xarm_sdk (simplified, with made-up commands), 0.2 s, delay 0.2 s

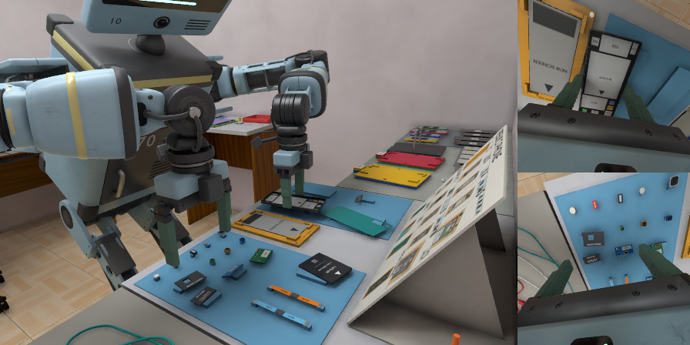R 490 -225 834, 0 0 -100, -1 100 0, 110. L 480 93 793, 0 1 -100, -13 99 1, 68. Base. Camera 855 -558 1098, -56 77 -31, 82 58 -5
right.set_servo_cartesian([489.5, -225.3, 834.2, 179.8, -0.1, -179.4])
right.set_gripper_position(850)
left.set_servo_cartesian([479.9, 92.8, 792.8, 179.4, 0.1, -172.5])
left.set_gripper_position(523)
base.move(0.0, 0.0, 0.0)

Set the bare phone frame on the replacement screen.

right.set_servo_cartesian([490.1, -225.1, 834.7, 179.8, 0.0, -179.4])
left.set_servo_cartesian([480.5, 12.4, 786.1, 179.9, -0.1, -179.0])
left.set_gripper_position(492)
